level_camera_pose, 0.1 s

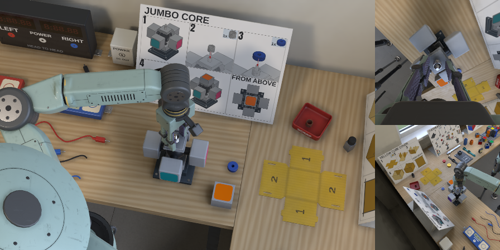R -15 1368 735, 0 100 0, 73 0 68, 36. Base. Camera 2278, 1 87 49, 100 -1 0
R496842434500600500573500568036 B500500500

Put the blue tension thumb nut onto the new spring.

R497836434500600500574500568050
